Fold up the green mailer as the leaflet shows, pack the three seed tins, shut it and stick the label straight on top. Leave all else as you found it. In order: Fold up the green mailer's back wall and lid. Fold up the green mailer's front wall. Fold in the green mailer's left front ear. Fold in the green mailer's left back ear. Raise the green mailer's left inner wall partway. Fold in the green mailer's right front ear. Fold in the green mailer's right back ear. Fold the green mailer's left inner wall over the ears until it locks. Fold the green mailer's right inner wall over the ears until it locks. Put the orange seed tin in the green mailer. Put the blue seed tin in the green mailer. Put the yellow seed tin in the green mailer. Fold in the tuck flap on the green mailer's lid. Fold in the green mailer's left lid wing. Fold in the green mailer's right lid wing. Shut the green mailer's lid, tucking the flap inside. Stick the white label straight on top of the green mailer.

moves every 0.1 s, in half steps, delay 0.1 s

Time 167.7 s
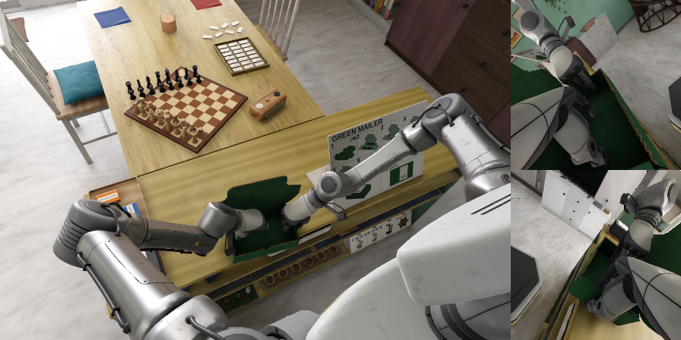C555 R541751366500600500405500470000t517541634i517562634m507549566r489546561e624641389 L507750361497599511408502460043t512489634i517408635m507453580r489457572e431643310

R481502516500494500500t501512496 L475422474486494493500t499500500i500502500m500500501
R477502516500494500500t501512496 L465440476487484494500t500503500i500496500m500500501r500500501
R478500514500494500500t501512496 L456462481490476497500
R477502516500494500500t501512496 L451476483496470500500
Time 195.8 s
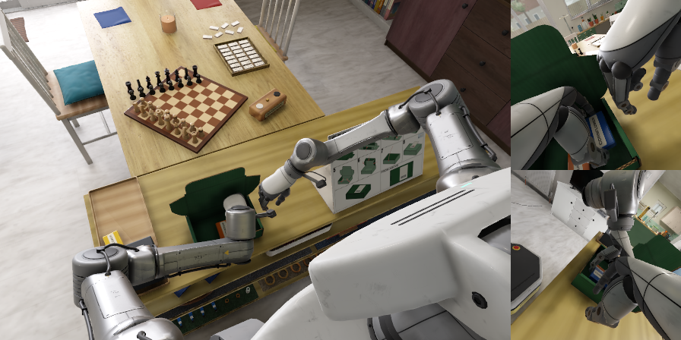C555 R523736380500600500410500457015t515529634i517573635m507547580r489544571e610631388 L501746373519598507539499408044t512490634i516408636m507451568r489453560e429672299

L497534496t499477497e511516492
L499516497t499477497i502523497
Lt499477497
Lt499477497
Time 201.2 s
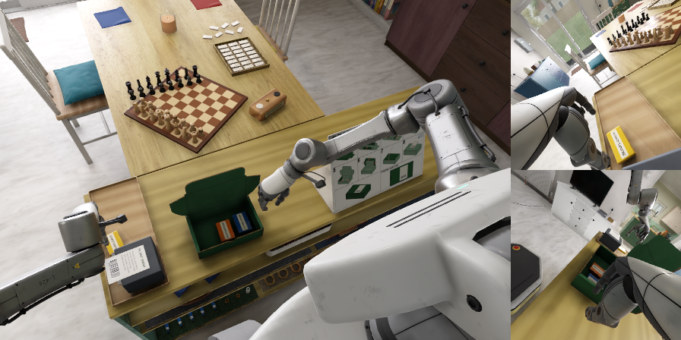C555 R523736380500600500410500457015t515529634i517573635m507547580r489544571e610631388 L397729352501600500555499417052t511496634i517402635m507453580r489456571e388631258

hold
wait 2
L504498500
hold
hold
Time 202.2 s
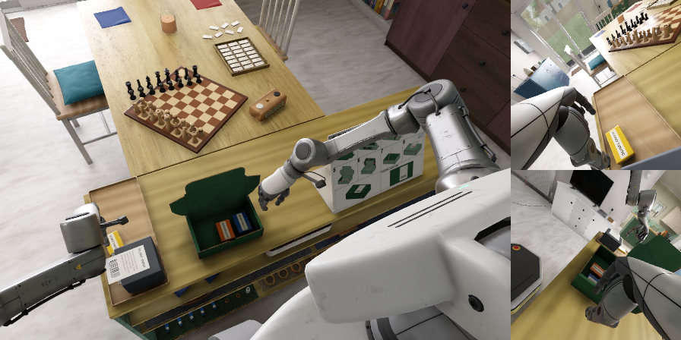C555 R523736380500600500410500457015t515529634i517573635m507547580r489544571e610631388 L397730353500600500555500416052t511496634i517402635m507453580r489456571e388633258

L497562496
L500566496500502500500
L502570496
L501558498
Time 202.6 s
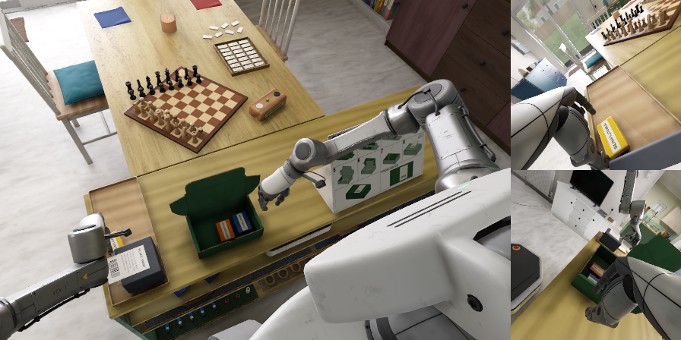C555 R523736380500600500410500457015t515529634i517573635m507547580r489544571e610631388 L396746352500600500552500415053t511497634i517402635m507453580r489456571e391642260

L501540498
L501518498e507516508
Le503504508
hold
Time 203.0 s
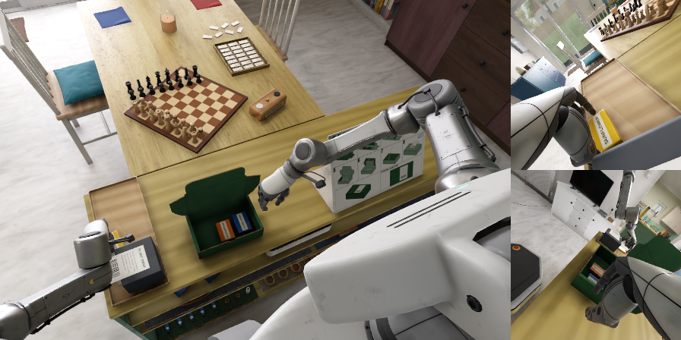C555 R523736380500600500410500457015t515529634i517573635m507547580r489544571e610631388 L396754352500600500552500415053t511497634i517402635m507453580r489456571e394649261

hold
Lt500499500i499502500
Lt501496500i500505500
Li500505500
Lt501496500i500505500
Lt501496500i500505500
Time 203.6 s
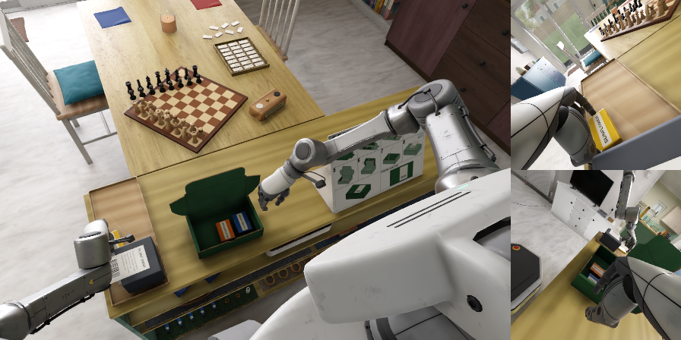C555 R523736380500600500410500457015t515529634i517573635m507547580r489544571e610631388 L396753352500600500552500415048t511494634i516406635m507453580r489456571e394649261

Lt501496500i500501500
Lt500493500i500507500m500500499
Lt501485499i501515499m500500497r500500497
Lt501478498i502523498m500500496
Lt501478498r500500497
Lt501477498i502524497m500500497r500500497
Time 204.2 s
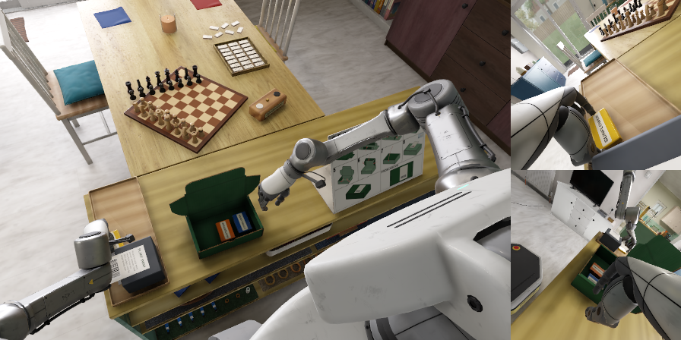C555 R523736380500600500410500457015t515529634i517573635m507547580r489544571e610631388 L396753352500600500552500415044t512491634i517409635m507453577r489456568e394649261

Lt501477498i501523497m500500497r500500497
Lt501477498m500500497r500500497
Lt501477498m500500497r500499497
L503496499t501477498m500500497r500499497
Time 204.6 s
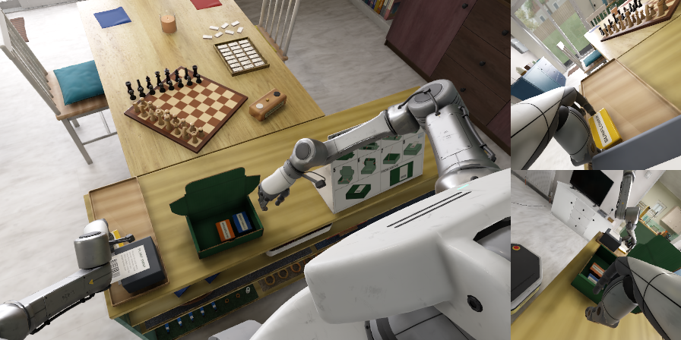C555 R523736380500600500410500457015t515529634i517573635m507547580r489544571e610631388 L396753352500600500552500415044t512491634i517409635m507453573r489456565e394649261

L503478499t501477498m500500497r500499497
L503454499t501477498m500500497r500499497
L503428499t501477498m500499497
L501416498t501477498r500499499e478438496
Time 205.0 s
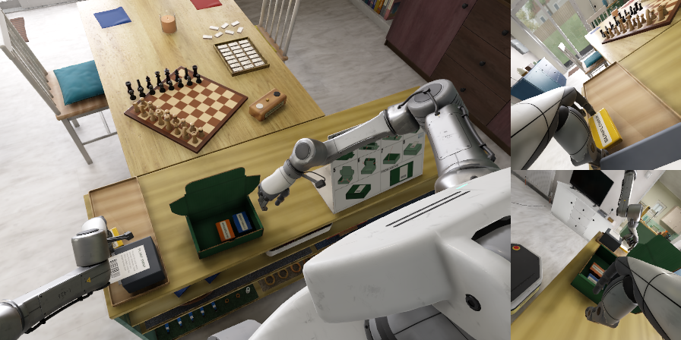C555 R523736380500600500410500457015t515529634i517573635m507547580r489544571e610631388 L396748352500600500552500415044t512491634i516409635m507453570r489455561e393646260

L501436498t501477498r500499499e484450501
L503466499t501477498m500499499e493474501
L503488499t501477498e499492506
Lt501477498
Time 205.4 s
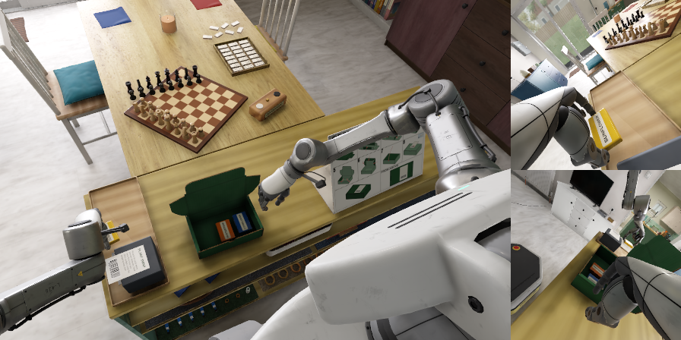C555 R523736380500600500410500457015t515529634i517573635m507547580r489544571e610631388 L396737352500600500552500415044t512491634i516409635m507451568r489454560e389637258

Lt501477498
Lt501477498
L503492499t501477498
L513466500500502500500t501477498
L530442501t501477498
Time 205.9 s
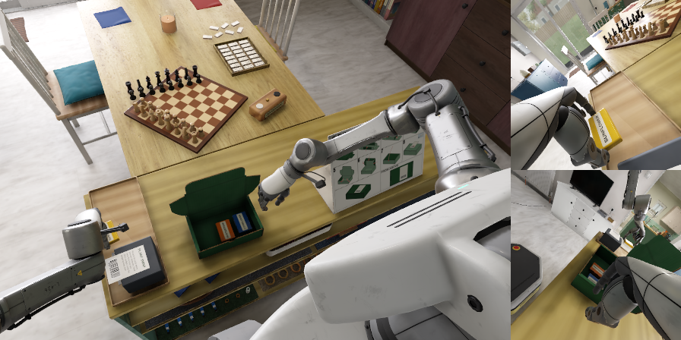C555 R523736379500600500410500457015t515529634i517573635m507547580r489544571e610631388 L396736352500600500552500415045t512491634i516409635m507451567r489454560e389636259

L564452506500504500500t501477498
L595480510500506500500t501477498e506508529
L609496512500508500500t501477498e512520541
L610498510500508500500t501477498e514524544
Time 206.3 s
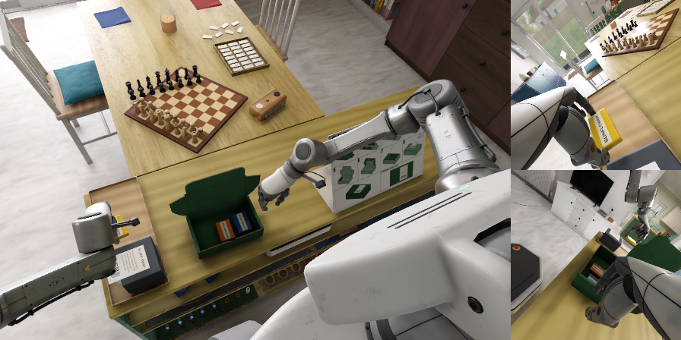C555 R523736379500600500410500457015t515529634i517573635m507547580r489544571e610631388 L408728353500600500550501413045t512491634i516409635m507451567r489454560e389633260

L608498501500506500500t501477498
L605498488500506500500t501477498
L601500470500506500500t501477498
L599504461500508500500t501477498e516534517
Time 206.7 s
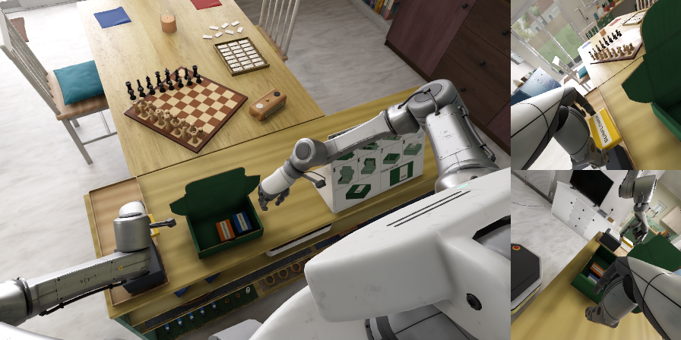C555 R523736380500600500410500457015t515529634i517573635m507547580r489544571e610631388 L428728354500600501546501411045t512491634i516409635m507451567r489454560e392639267

L599506478498508499500t501477498e525538536
L599506510498506499500t500477498e535542557
L601506530500506500500t500477498e545544573
L599508538500508500500t500477498e551542575
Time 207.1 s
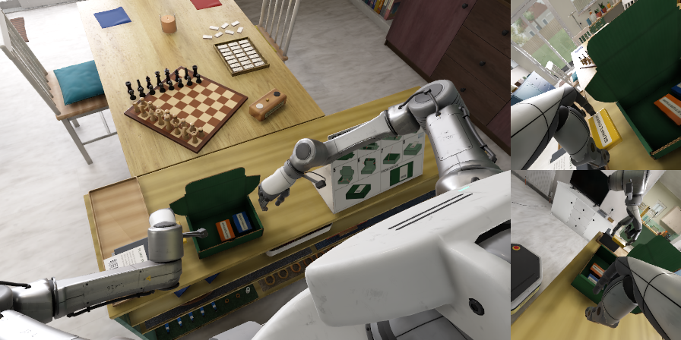C555 R523735379500600500410500457015t515529634i517573635m507547580r489544571e610631388 L451729350500600500541501409045t512491634i516409635m507451567r489454560e397648274

L592522539t500477498e557544571
L577540539t500477498e560548560
L544560528500502500500t500477498e550546535
L515574516t500477498e533542509
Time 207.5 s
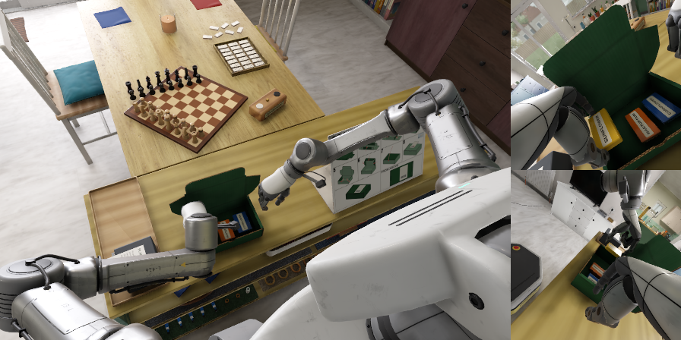C555 R523736380500600500410500457015t515529634i517573635m507547580r489544571e610631388 L470734359499600500538500407045t512491634i516409635m507451567r489454560e408657288

L497574505t500477498e524536496
L496566500t500477498e521532492
L495548496t500477498e515524492
L499532497t500477498e511518496
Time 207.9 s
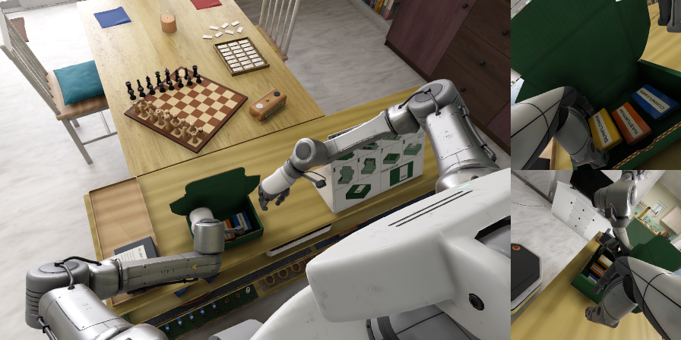C555 R523736380500600500410500457015t515529634i517573635m507547580r489544571e610631388 L472749361499600500537500407045t512491634i516409635m507451567r489454560e415665289

L499514497t500477498e505508498
Lt500477498
Lt500477498
Lt500477498
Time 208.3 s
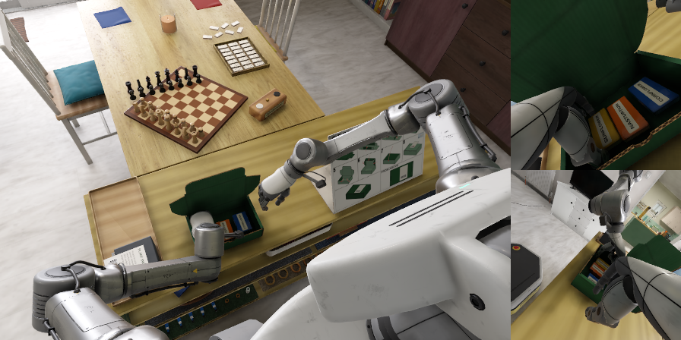C555 R523736380500600500410500457015t515529634i517573635m507547580r489544571e610631388 L471754361500600500537500407045t512491634i516409635m507451567r489454560e416667288

Lt500477498
Lt500477498
Lt500477498
L498498499t500477498
Lt500477498
Lt500477498
Lt500477498
Lt500477498
Lt500488500i501512500
Lt500499500i500501500
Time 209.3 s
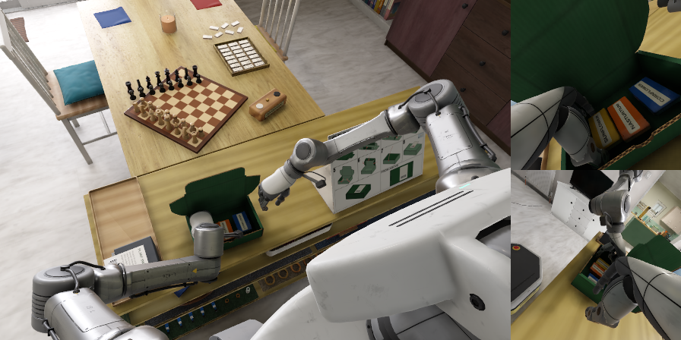C555 R523736380500600500410500457015t515529634i517573635m507547580r489544571e610631388 L471754361500600500537500407045t512491634i516409635m507451567r489454560e416667288

Lt500501500i500499500
hold
Lt500501500i500499500
hold
Lt499503500i500496500
Li500497500
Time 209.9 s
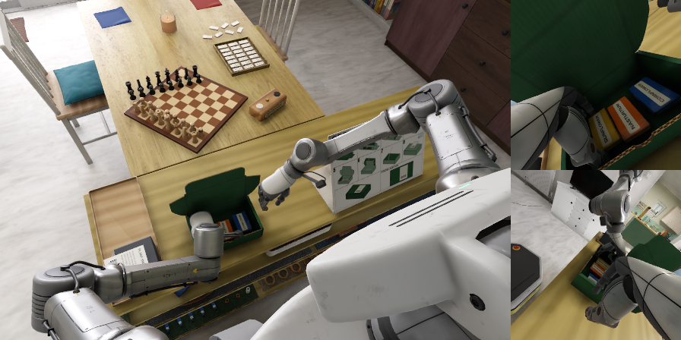C555 R523736380500600500410500457015t515529634i517573635m507547580r489544571e610631388 L471754361500600500537500407048t511494634i516407635m507451567r489454560e416667288

Li500497500m500501502r500501502
Li500498500m500501506r500501505
Lt500499500r500503507
Lm500500506r500502507
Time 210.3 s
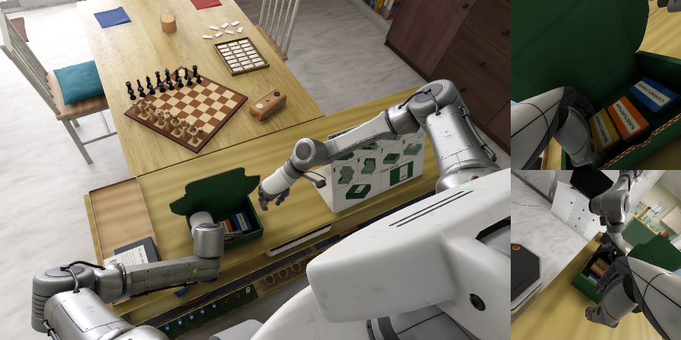C555 R523736380500600500410500457015t515529634i517573635m507547580r489544571e610631388 L471754361500600500537500407052t511496634i516403635m507452569r489454562e416667288

R483500490500502500500 L499486497m500501506r500501505
R450504479500506500500 L499462497
R436512472500508500500 L500434496e479468508
R443520475 L502412490m500500502r500500501e472456511
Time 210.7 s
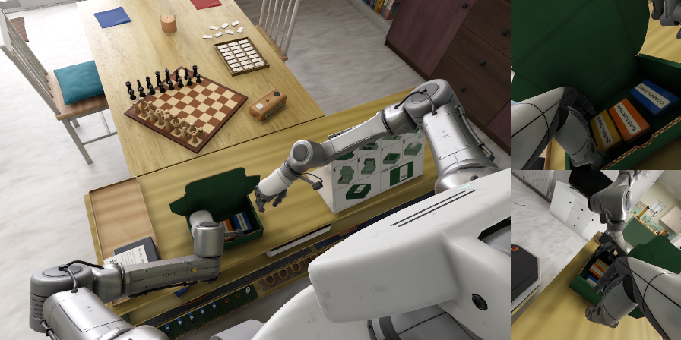C555 R519736378500600500409500458015t515529634i517573635m507547580r489544571e606632389 L471750361499600500537500407051t511495634i516402635m507453577r489456569e415666288

R464528483502504501500 L514398489502506501500r500500502e472450513
R485534490502502501500 L536396490508520502500m500500502e477452516
R498538495 L547402494510528502500e484454519
R503538499 L549410495510532502500e488456521
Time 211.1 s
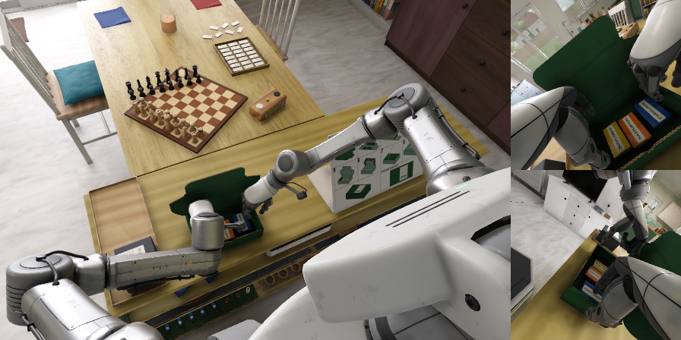C555 R510741374500600500408500461015t515529634i517573635m507547580r489544571e598636389 L473733360500600502534502406051t511495634i516402635m507453579r489456570e409657290

R501532498 L538430494507526503500e491464518
R501520498 L522460495504516502500e495478511
L511482496e497490505
L504494497e499496502
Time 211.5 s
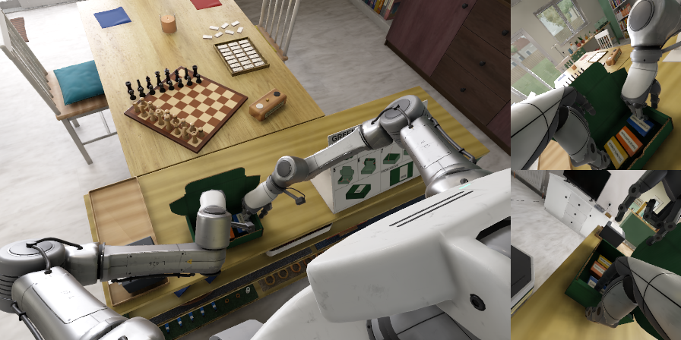C555 R510749374500600500408500461015t515529634i517573635m507547580r489544571e597643387 L482717359498600509514509401051t511495634i516402635m507453580r489456571e407650293

Le499498502
hold
hold
hold
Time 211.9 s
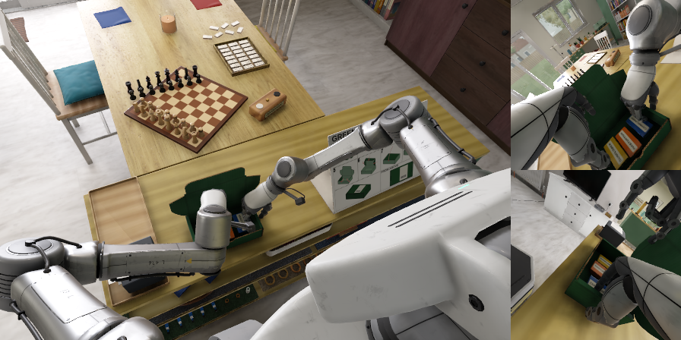C555 R510749374500600500408500461015t515529634i517573635m507547580r489544571e597643387 L482716359499600509514509401051t511495634i516402635m507453580r489456571e407649294

Rt500502500i499498500 L494474504504510500500i500501500
Rt501505500i500495500 L489448510509518500500
Rt501505500 L484434510509520500500e469442490
Rt501505500i501495500 L484436510507520499500e468440487
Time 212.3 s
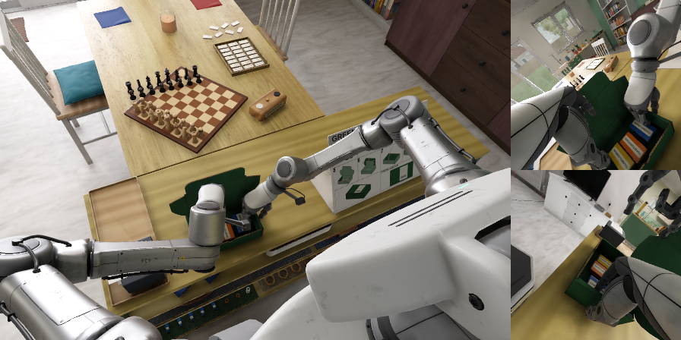C555 R510749375500600500408500461012t515530634i516571636m507547580r489544571e597643387 L481711360499599512507512401051t511495634i516403635m507453580r489456571e404645293

Rt500504500i500495500 L486436511507520499500e471440486
R501500498498500499500t501504500i500495500 L487440514509520500500e476444486
R500502500487500494500t501504500i500495500 L487458518506514501500e484458492
R498506504477500489500t501504500i501494500 L486478524502508501500
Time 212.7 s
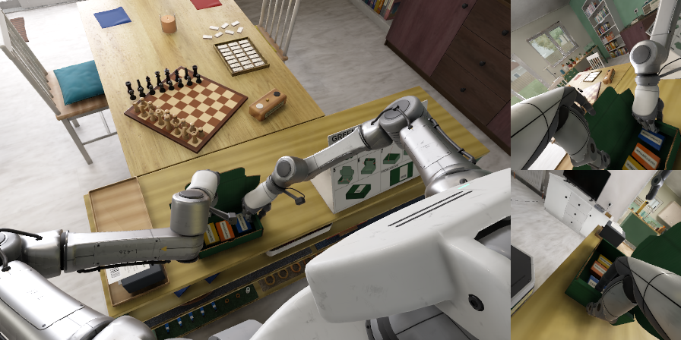C555 R510749374500600499408500461003t516537634i517564636m507547580r489544571e597643387 L478697364501598518492518402051t511495634i516403635m507453580r489456571e398633290

R498510504475500488500t501504500i501495500 L486488529
R500516504481500493500t500499500i501494500 L486490529500502500500
R501522503489500495500t501506498i501494498 L487490527500504500500
R504528502t501516495i502486494m499500502r500500497 L487490527
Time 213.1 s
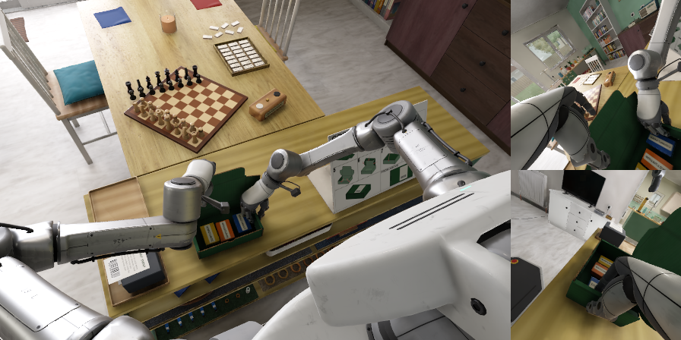C555 R510750374506598484408499461001t516536635i518559636m507547575r489544571e594646386 L475694370501598518489518402051t511495634i516403635m507453580r489456571e398628290

Rt503526490i504479489m499501500r500500497 L491494518
Rt503528489i504478489m499501498r500500497
Rt503528489m500501498r500500497 L501500503
R506522501t503527489i504480490m500500498r500500497
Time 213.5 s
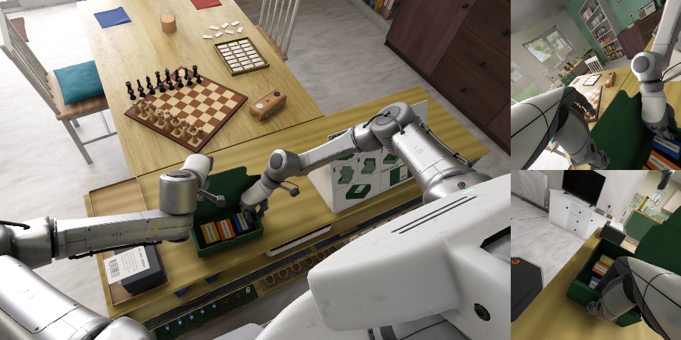C555 R510751374508598484408501461000t516537634i518556634m507548570r489544567e592647385 L473693372502598518488518402051t511495634i516403635m507453580r489456571e398627291

R504520500497502501500t503527490m500500498r500501497
Rt503527490r500501497
Rt503527490r500501497 L502500501
Rt503527490r500501497
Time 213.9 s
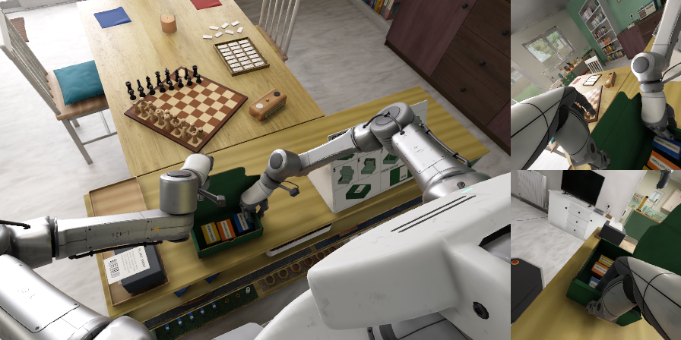C555 R510751374507598483408500462000t516538634i518557634m507549568r489545563e592647385 L473693373502598518488518402051t511495634i516403635m507453580r489456571e398627291

Rt503526490 L502500501
Rt503526490 L502500501
Rt503526490
Rt503526490
Rt503526490r499501500 L498510504
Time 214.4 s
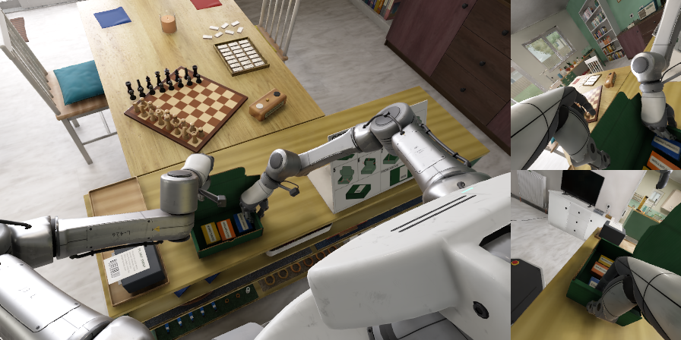C555 R510751374507598483408500462000t516538634i518557634m507549568r489546560e592647385 L474694373502598518488518402051t511495634i516403635m507453580r489456571e398627291

Rt503526490 L498530510500502500500
Rt503526490 L499542506e506526501
Rt503526490 L504540491e504528495
Rt503526490 L511528472503500499500e501532485
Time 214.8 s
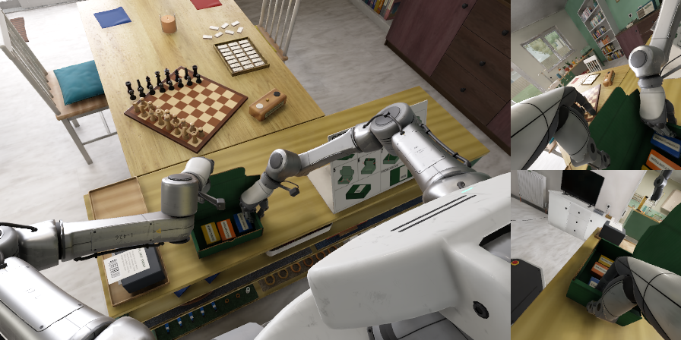C555 R510751374507598482408500462000t516538634i518557634m507549568r488547560e592647385 L473700374502598518487518403051t511495634i516403635m507453580r489456571e399630291

Rt503526490 L520518454507500499500e496540471
Rt503526490 L522512444510500498500e497542465
Rt503526490 L523512442510500498500e498544463
Rt503526490 L523518447507500499500e499542469
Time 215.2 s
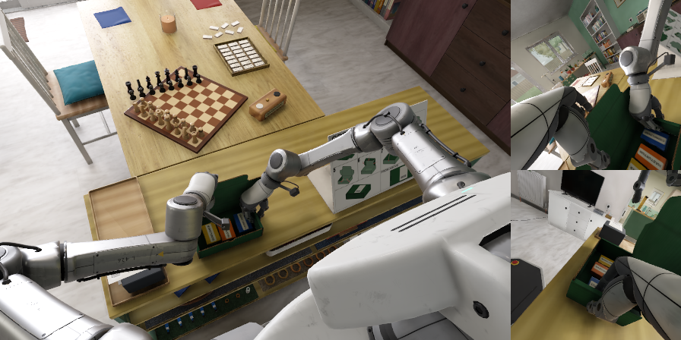C555 R510751374507598483408500462000t516538634i518557634m507549568r488547560e592647385 L477703364503597523487523404052t511495634i516401635m507453580r489456571e398638286

Rt503526490 L521524452504500500500e502540472
Rt503526490 L519532460503500499500i501505501e506542474
Rt503526490 L515542469505502498500i502508501e508540475
Rt503526490 L508550484505502498500i503512502e509542476
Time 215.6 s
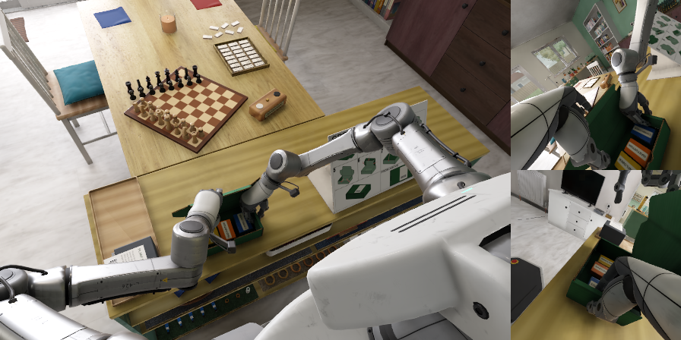C555 R510751374507598484408500462000t516538634i518557634m507549568r488547560e593647385 L480707356503596527488527405055t511495634i514396634m507453580r489456571e399647280

Rt503526490 L502552501507502499500i503513502e512540479
Rt503526490 L495548515505500498500i503512502
R504520500t503526490 L489540528504500500500i502510501
Rt503526490 L484532534
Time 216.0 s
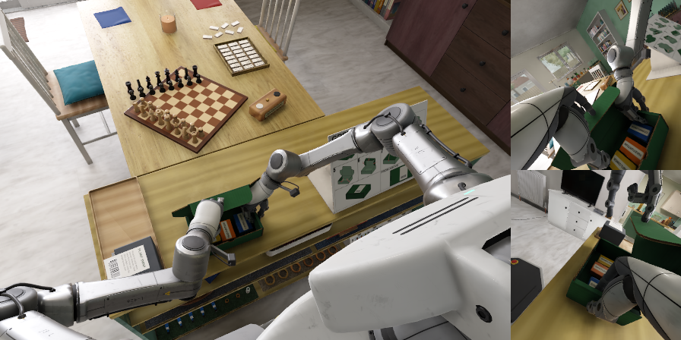C555 R510751374507598483408500462000t516538634i518557634m507549568r488547560e593647385 L481716356505594534488535407050t511495634i516403636m507453580r489456571e401655275

Rt503526490 L485528535
Rt503526490 L489520528i500503500
Rt503526490 L493510514
Rt503526490 Li500498500
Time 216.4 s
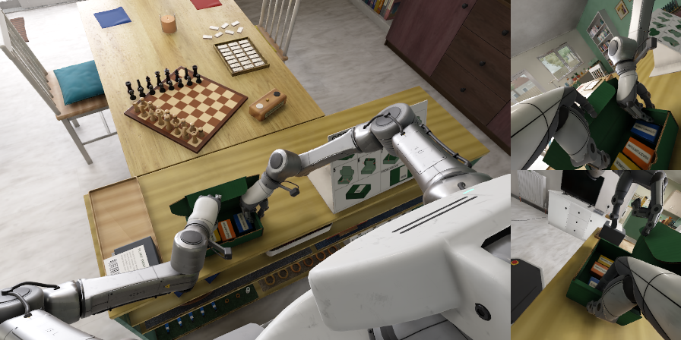C555 R510751374507598483408500462000t516538634i518557634m507549568r488547560e593648385 L479721362505594535487535407047t511495634i517410636m507453580r489456571e402657275

Rt503526490 Li499497500
Rt503526490 Li499496500
Rt503526490 L502488496t500497500i499504500
Rt503526490 L507460481t501496500i500504500e487474505
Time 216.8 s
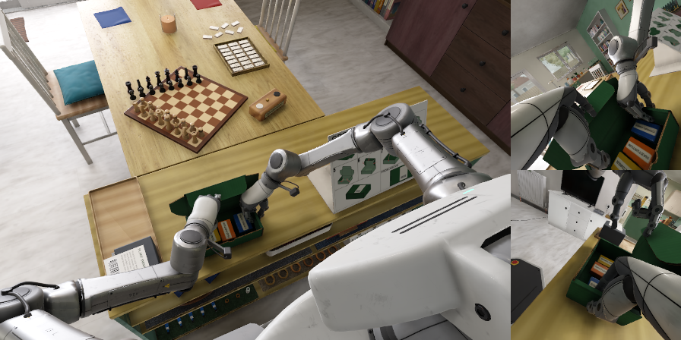C555 R510751374507598483408500462000t516538634i518557634m507549568r488547560e592647385 L478721362504594535487535407049t511495634i517407636m507453580r489456571e402657275

Rt503526490 L507434486496500500500e481452517
Rt503526490 L499422506490500502500t501496500i500502500e481432535
Rt503526490 L483428521485496499500t501496500e484424539
Rt503526490 L468446520482488496500
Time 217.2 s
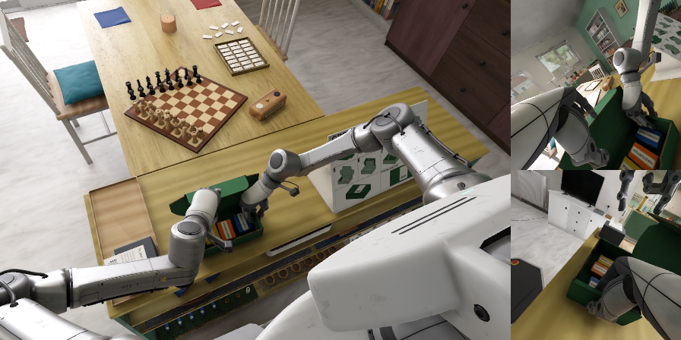C555 R510751374507598483408500462000t516538634i518557634m507549568r488547560e592647385 L479709360504595532487532406043t512491634i517411636m507453580r489456571e399648279

Rt503526490 L454466504483480494500t501497500
Rt503526490 L444482487485474490500t500497500i500505499m500500499
Rt503526490 L435496478486470487500t500501500i499500500m500499500
Rt503526490 L429508477485468484500t500501500i500501500e477478451
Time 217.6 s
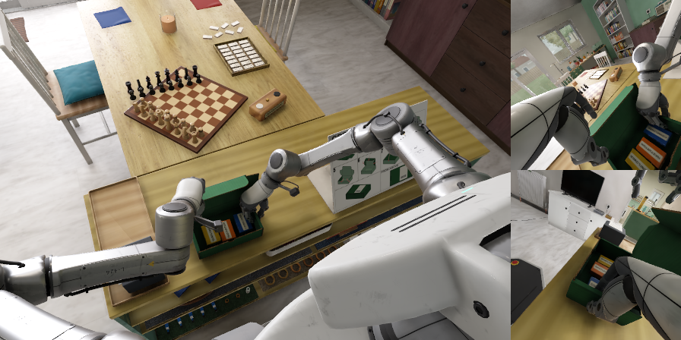C555 R510751374507598483408500462000t516538634i518557634m507549568r488547560e592647385 L469701360506598520504520402037t512487634i517414635m507453580r489456571e395637279

Rt503526490 L424520484489468481500t500499500i500497500m500500501e478480448
Rt503526490 L416532491491470478500t500499500i500499500
Rt503526490 L418546496493474477500
Rt503526490 L425558504495476478500
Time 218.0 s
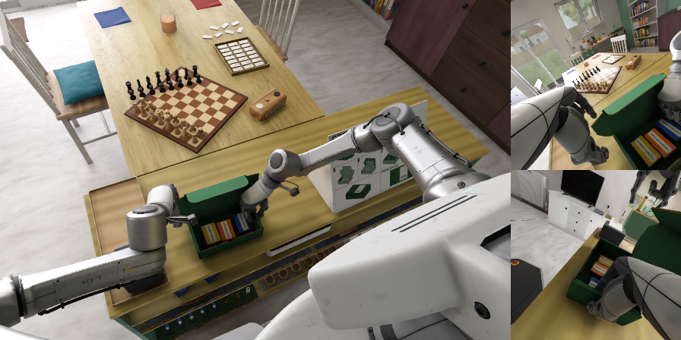C555 R510751374507598483408500462000t516538634i518557634m507549568r488547560e592647385 L452706356517597514528509404038t512487634i516412635m507453581r489456571e390634267

Rt503526490 L443572513497478479500
Rt503526490 L463584522498482481500e513550495
Rt503526490 L484582528497488488500
Rt503526490 L504574529
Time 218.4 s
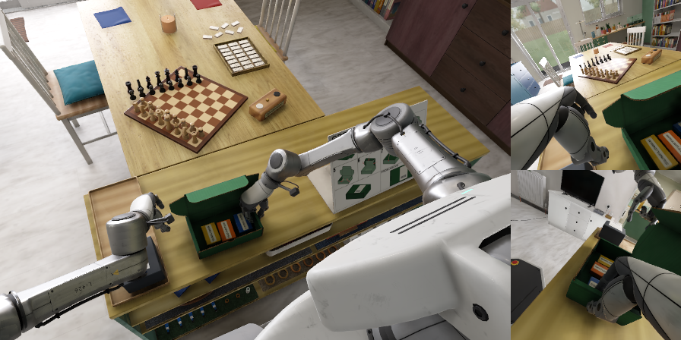C555 R510751374507598483408500462000t516538634i518557634m507549568r488547560e593648385 L442722359530594515542501409038t512487634i516412636m507453581r489456571e391641261

Rt503526490 L522552524
Rt503526490 L540528519502500501500
Rt503526490 L547510504
Rt503526490 L538504480
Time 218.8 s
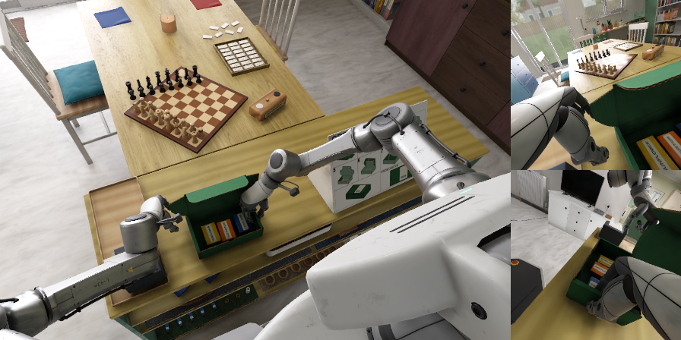C555 R510751374507598483408500462000t516538634i518557634m507549568r488547560e593647385 L447731364531594515543500410038t512487634i516412636m507453581r489456571e395650265

Rt503526490 L531500464e501510483
Rt503526490 L532498460e501508485
Rt503526490 L540502463e505514489
Rt503526490 L546508473i501504500e512524497
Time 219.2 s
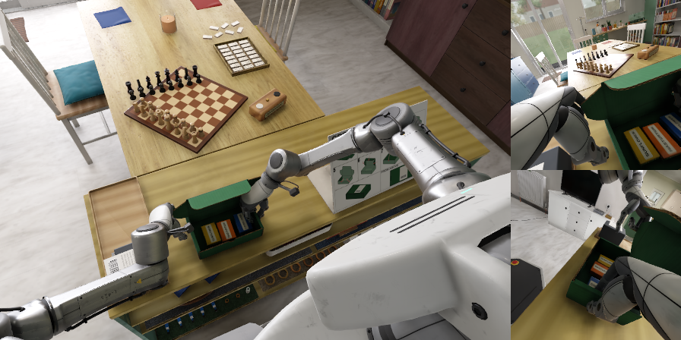C555 R510751375507598483408500462000t516538634i518557634m507549567r488547560e593647385 L454731357530594515543501410040t512487634i515408635m507453581r489456571e396654263

Rt503526490 L542508482i502506500e513522502
Rt503526490 L526506492i502506500e507512503
Rt503526490 Li502506500
Rt503526490 Li502507500
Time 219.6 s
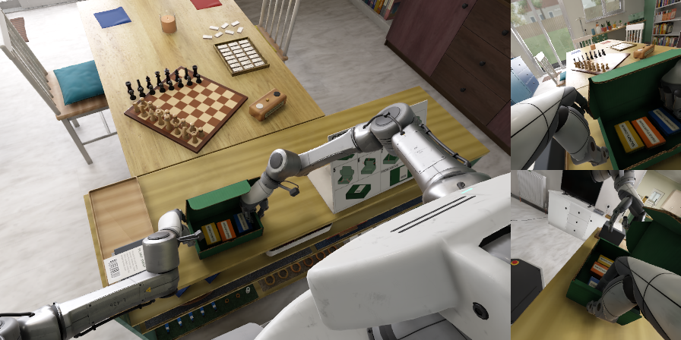C555 R510751375507598483408500462000t516538634i518557634m507549568r488547560e593647385 L460732354530594516543501410040t512487634i516409635m507453581r489456571e398657262

Rt503526490
Rt503526490 Li501507500
Rt503526490 Li501508500
Rt503526490 L507504499498500499500
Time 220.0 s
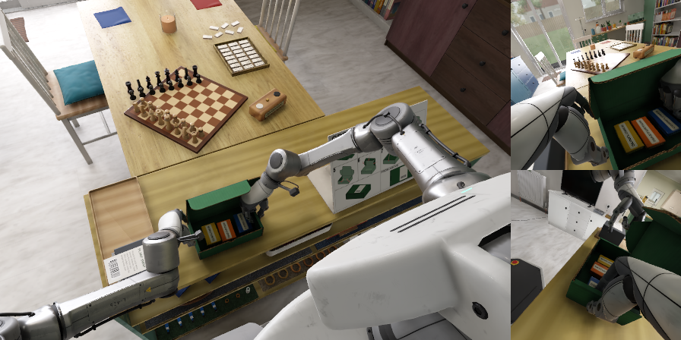C555 R510751375507598483408500462000t516538634i518557634m507549568r488547560e593647385 L460732354530594516543501410039t512487634i516410635m507453581r489456571e398657262

Rt503526490 L515520496496496498500i501508500
Rt503526490 L521534492495494497500
Rt503526490 L517536493
Rt503526490 L507528499
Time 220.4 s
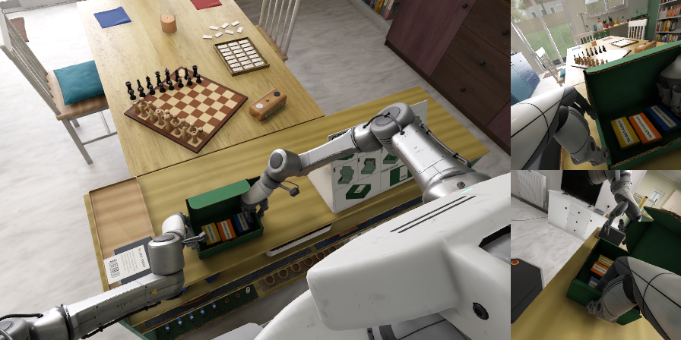C555 R510751375507598483408500462000t516538634i518557634m507549568r488547560e592647385 L462737353531594514546498411036t512487634i517417635m507453581r489456571e400661262

Rt503526490 L504524502i501500500
Rt503526490 L505524503i500499500
Rt503526490 Lt500499500i500496500e505508507
Rt503526490 L504520500i500495500
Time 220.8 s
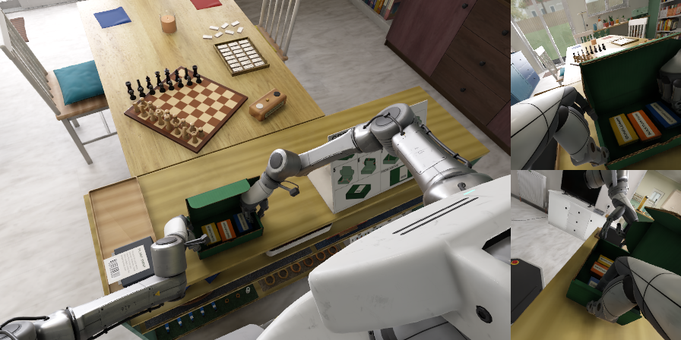C555 R510751375507598483408500462000t516538634i518557634m507549568r488547560e592648385 L463740353531594515546498411036t512487634i517418635m507453581r489456571e402663262

Rt503526490 Li500495501
Rt503526490 Lt500498501i500493501
R505518498t502519494i503485494 Li500492501
R505510498504498502500t501506499i501495499 Li500491501
R505500498505498503500t500499500i499500500 Li500490501
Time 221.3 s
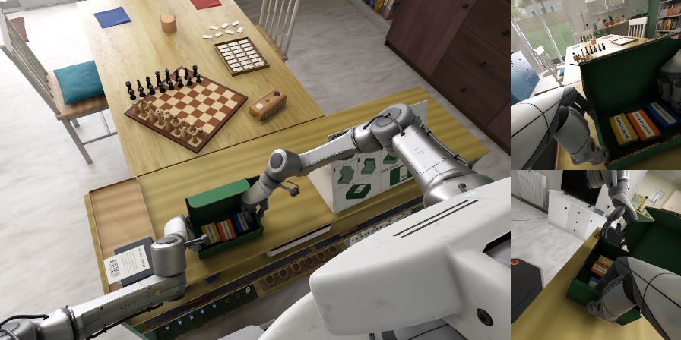C555 R510751375507598483408500461000t516538634i519557635m507549568r488547560e592648385 L463740353531594514546498411035t512487634i517418635m507453581r489456571e402663263

R505492498507498503500i499500500 Li499489501
R503486499507498503500t500499500i500500499 Li499487501
R502478501507498503500t500499500 Li499486500
R502472501509498504500t500497500i500501499 Lt500497500i499485500
